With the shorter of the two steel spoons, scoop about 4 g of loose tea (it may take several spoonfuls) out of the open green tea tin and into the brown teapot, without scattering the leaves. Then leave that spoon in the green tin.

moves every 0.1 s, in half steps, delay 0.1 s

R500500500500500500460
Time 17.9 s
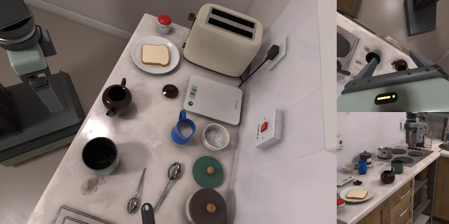C562 R449612317500600500453500588110e431545335

R515500491503498497460
R534500476508492493460
R558498457512488489460
R579496440515484484460
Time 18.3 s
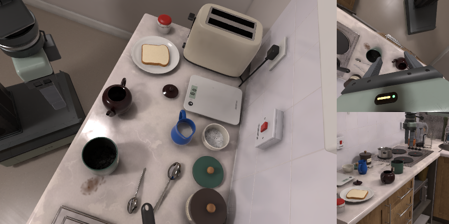C562 R453612314503600504450498587070e433545331

R588492430515482481463
R589490425516480480500
R586488423515480479500
R583486420514482476500
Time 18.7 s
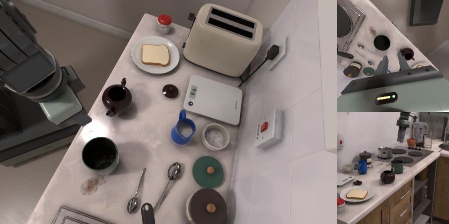C562 R469611301513598515440496580033e444545310

R571484429510486478500
R555484442508488481500
R535488464503492487500
R513496484
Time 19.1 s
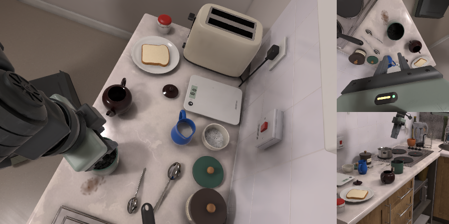C562 R485608285525593526430499571033e453545289

hold
hold
hold
R501502498
R500510500e501510498
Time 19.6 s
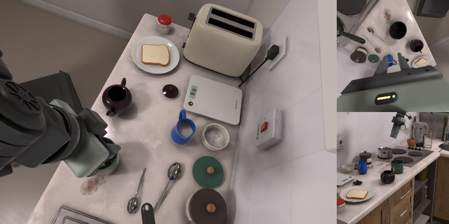C562 R486607284526593526430500571033e453545287

R500520500e501522498
R500532500e501532498
R502542501e503540500
R502550501e503546503
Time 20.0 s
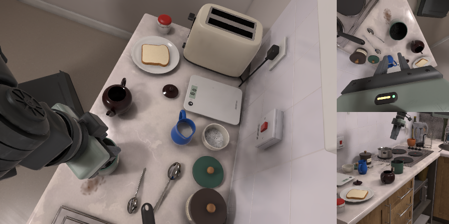C562 R486611284527593526430500571033e453549287

R500558500e505546504
R500556500e503544503
R500556500e502544501
R500554500e501546498
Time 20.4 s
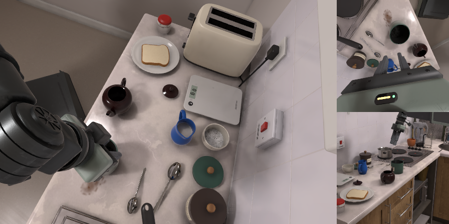C562 R486622284526593525430500571033e454559287

R500556500e501546498
R500556500e501546498
R500554500e501544498
R500554500e500544497
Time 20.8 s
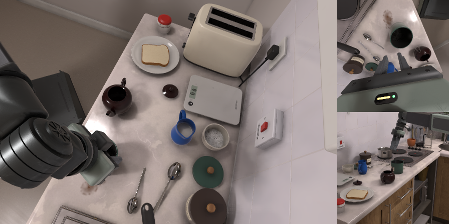C562 R486632284525593525430500571033e454569288

R498556499e500544500
R498554499e500546500
R500556500e500546500
R500554500e501546498
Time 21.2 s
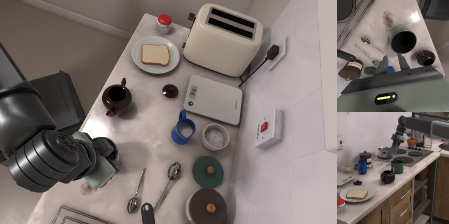C562 R486642284525593525430500571033e454579287

R500554500e500544500
R500556500e500546500
R500552500e500544500
R500552500e501546498
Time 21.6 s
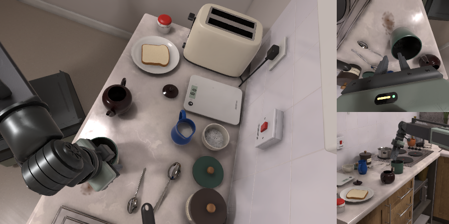C562 R486652284525593525430500571033e454589287

R500548500e498546496
R500540500e497544495
R500528500e498530496
R500512500e500514497
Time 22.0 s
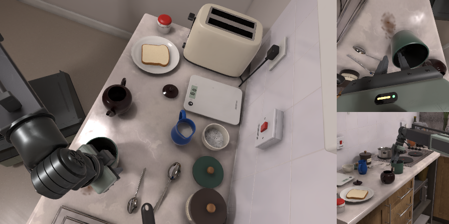C562 R486661284526593526430500571033e453599287

hold
hold
R499498502500500500489
R499500502500500500467
R497500500
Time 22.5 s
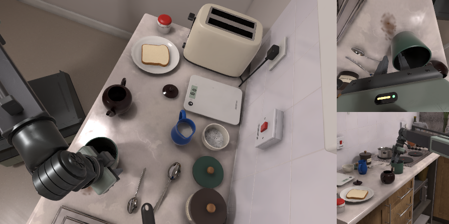C562 R486663284527593526430500571033e453600287

hold
hold
hold
hold
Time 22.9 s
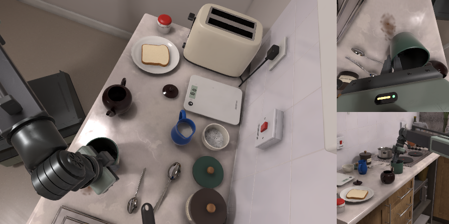C562 R486663284527593526430500571008e452600287

hold
hold
hold
hold
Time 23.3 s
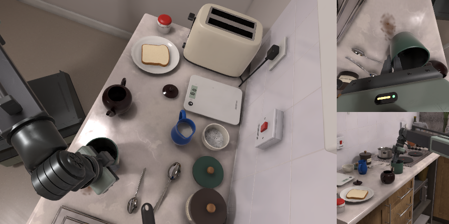C562 R486663284527593526430500571008e453600287

R497492497508500493500
R495482496513498487500
R494468495522498479500
R497452497527500473500
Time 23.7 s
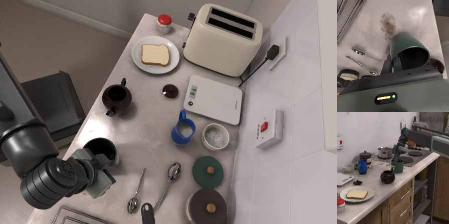C562 R485660284532589532429500571008e450601284

R506438505532500467500
R514424514535500464500
R516414515537500463500
R511404512539500462500
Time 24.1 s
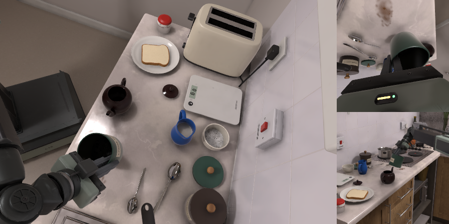C562 R487647285551569551430500571008e440600274

R503398505537500461500
R500392500537500461500
R497388497537498463500
R495388496536498465500
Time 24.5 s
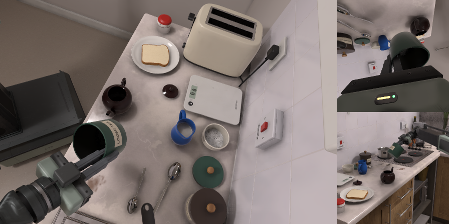C562 R487628286565542564430500571008e433600266

R492388494535500464500
R491390492533500465500
R492396491531500468500
R492402491530500470500
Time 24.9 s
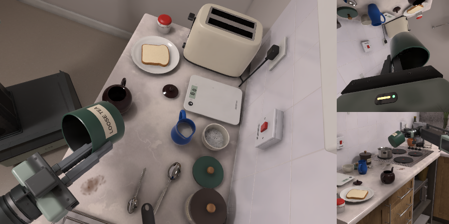C562 R486603285570505571429500571008e428600260

R492408491528500471500
R489414491526500475500
R491430492522500479500
R494450495515500484500
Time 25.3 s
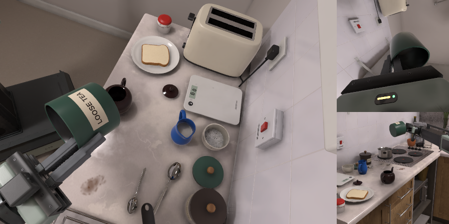C562 R484586282569478569429500571008e427600259

R500472497509500492500
R500490500
R503512505496500505500
R508532509490500510500
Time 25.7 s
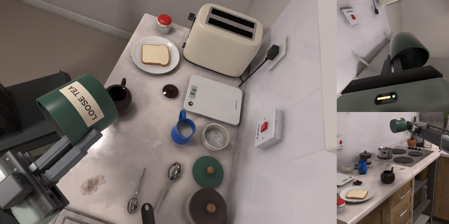C562 R483581282568471568429500571008e427600259

R511556512483500517500
R511572514478500524500
R511584514476500527500
R511592514472500529500
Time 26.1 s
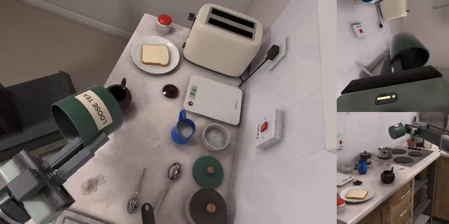C562 R485593285570490570429500571008e427600260

R511598514470500530500
R510602513469500532500
R511608512470500535500
R508610509468500536500
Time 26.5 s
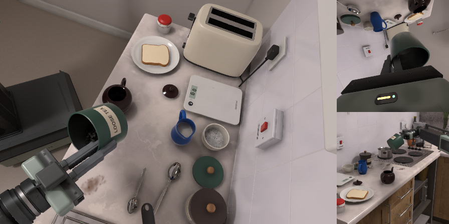C562 R488614287569520569429501571008e429600263

R505610507465500536500
R500608503464500538500
R498606499464500538500
R492600494463500539500
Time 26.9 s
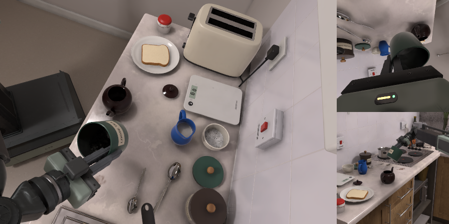C562 R489637289559554560429500570008e435600269

R487592487464500538500
R483582483464500538500
R489568488467500535500
R497554497470502530500
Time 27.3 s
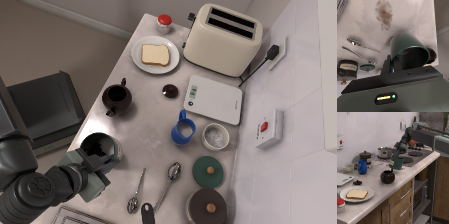C562 R486655286541581542429500570008e444600278

R503536503477502522500
R505522504486500514500
R502512504492500509500
R500506503495500506500
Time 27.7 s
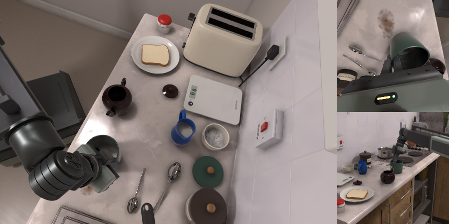C562 R486662286528592528429500571008e452600287

hold
R500500500
hold
hold
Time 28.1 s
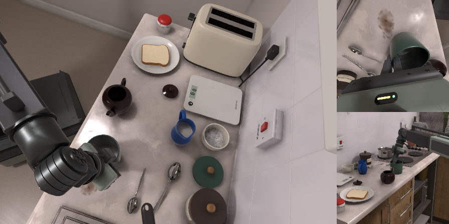C562 R486662286527593527429500571008e453600288

hold
hold
R502502501500500500526
hold
R500500500
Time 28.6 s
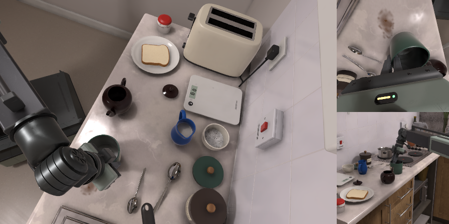C562 R487663287527593527429500571007e453600288

hold
hold
hold
R500504500496500505500
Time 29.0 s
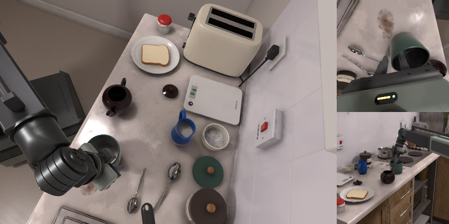C562 R486663287527593527429500571033e453601288

R500514500487500513500
R500522500477502525500
R498524499468502533500
R497516497463500537500
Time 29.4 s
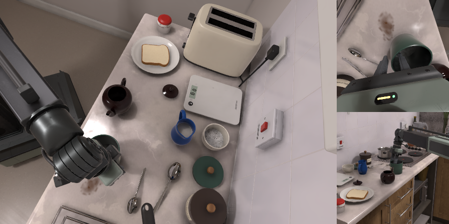C562 R486666286515598516430499571033e458601293

R497506497461498538500
R498494496462500541500
R498482496460500540500
R497468497460500540500
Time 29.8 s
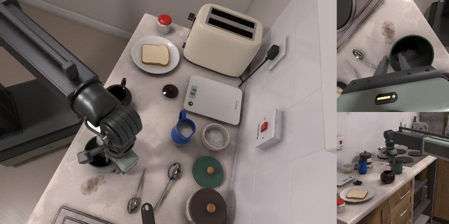C562 R486667286487598488430499571033e473601308

R497456497461500538500
R498444499462500541500
R498432499462500541500
R505428497464494535500
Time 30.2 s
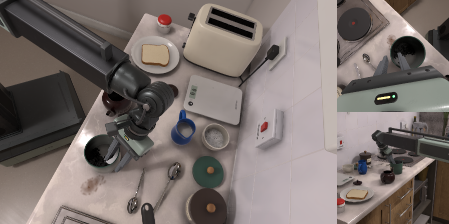C562 R485657285462584462430500571033e488601323

R516432490468482530500
R531442484474470523500
R542454480479458516500
R552462477483452512500
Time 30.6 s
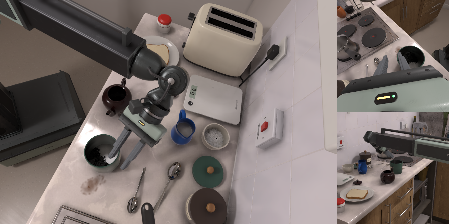C562 R490644283455565439420500559033e498601335

R560468474487448507500
R563478473489452504500
R556490476494460501500
R539498483497472500500
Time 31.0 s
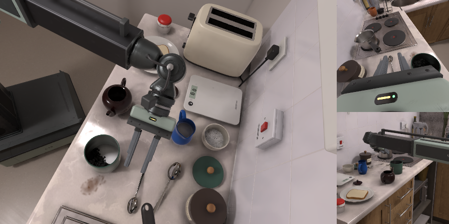C562 R502639278476557422404500529033e496600342

R519498492500486500500
hold
R500500500
hold
hold
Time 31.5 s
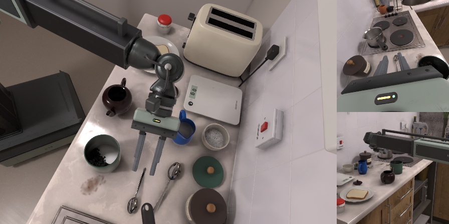C562 R506639276483557420402500520033e495601342

hold
R500508500e500508500
R500522500e500522500
R500538500e501536498
R500550500e500544497
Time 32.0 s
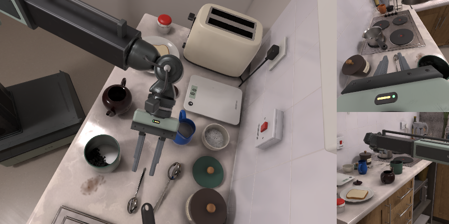C562 R506641276484557420402500520033e495602342

R500560500e499546494
R500556500e499546494
R500552500e500546497
R500550500e500546500
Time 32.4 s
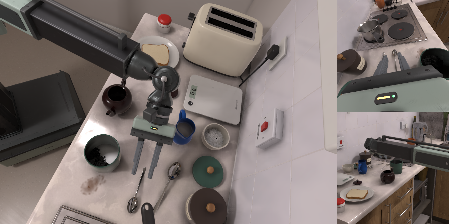C562 R506652276484559421402500520033e495612341

R500550500e501546498
R500550500e501544498
R500548500e500544500
R500538500e502544504
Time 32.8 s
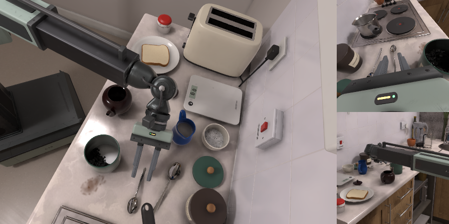C562 R506662276484559421402500520033e495622341

R500522500e502530504
hold
hold
hold
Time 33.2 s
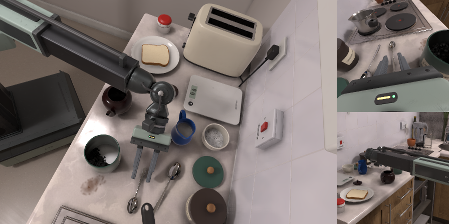C562 R506667276484557420402500520033e495629342

hold
hold
R500504500501502498500
R500508497504504498500
R500510497506504499500
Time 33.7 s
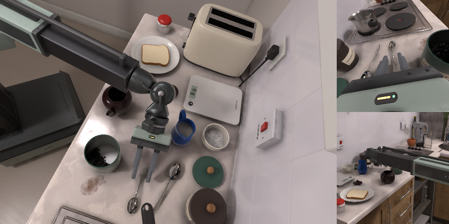C562 R506667276483558420402500521033e495628342

R500510497506504499500
R498510499504504498500
R498510499504504498500
R501510498506506499500
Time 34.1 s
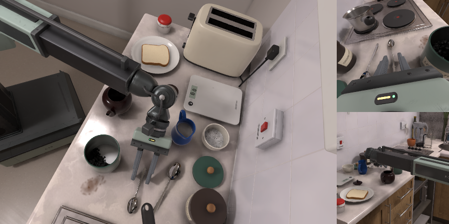C562 R506669276481561423403500524033e496628339

R501510498
R501506498503502500500
R500504500
R500502500504500498500
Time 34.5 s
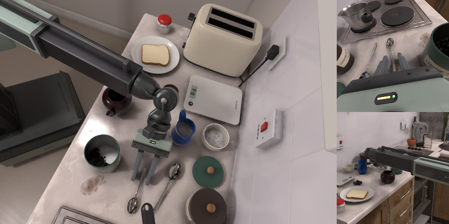C562 R506671275479563425404500526033e498629338

R500502500
R500500500499500502500
hold
hold
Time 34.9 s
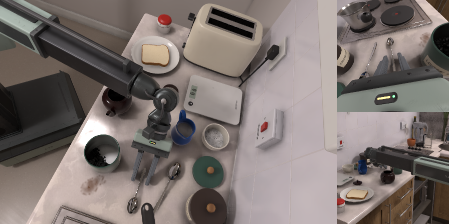C562 R506671275479563425404500526033e498629337

hold
hold
hold
R500500500500500500467
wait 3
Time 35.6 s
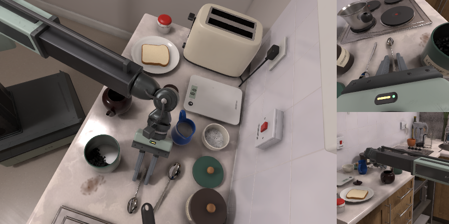C562 R506671275479563425404500526025e498629338

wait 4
R500498500
R500490500e500490500
R500478500e500478500
R500466500e500466500
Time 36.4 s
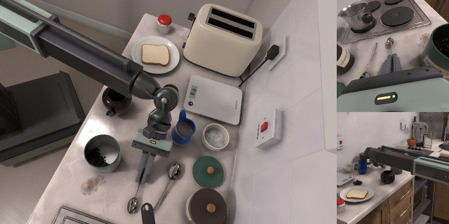C562 R506670275479563425404500526007e498628338

R500456500e500460503
R500444500e501456506
R500442500e501454506
R500444500501500498500e500454503
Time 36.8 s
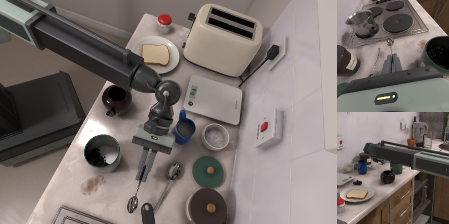C562 R506661275479562425404500526007e498620338

R500446500e500456503
R500448500e500454500
R500450500e500456500
R500448500e500454500
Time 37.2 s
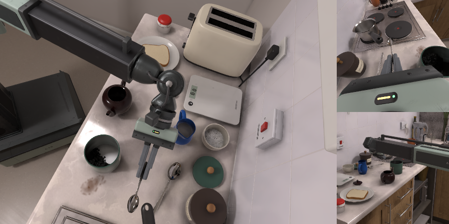C562 R506651275479562424404500526007e498610338

R500450500e500454500
R500448500e500454500
R500446500e502456501
R500448500e500454500
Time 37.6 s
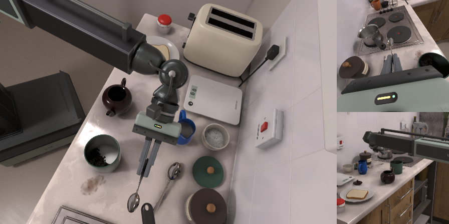C562 R506640275479562424404500526007e498600338

R500450500e500454500
R500452500e501456498
R500456500e500454497
R500468500e499462494
